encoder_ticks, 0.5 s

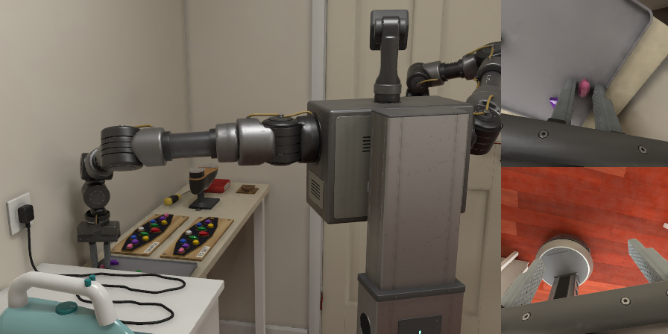R joints 122 39 -123 106 -73 20 153, 513 -320 223, 0 0 -100, 0 -100 0, 110. L joints 91 85 -115 73 -66 7 69, 333 723 23, 0 0 -100, 19 98 0, 24. Torso joints 722. Base. Camera -1220 582 679, 95 -18 -24, -19 -98 -2
3438,2496,652,3255,1222,2280,3786,110,3082,3014,738,2881,1292,2127,2829,24,722,0,0,2048

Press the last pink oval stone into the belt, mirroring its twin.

3438,2496,652,3255,1222,2280,3786,110,3092,3018,746,2884,1273,2122,2826,0,722,0,0,2048
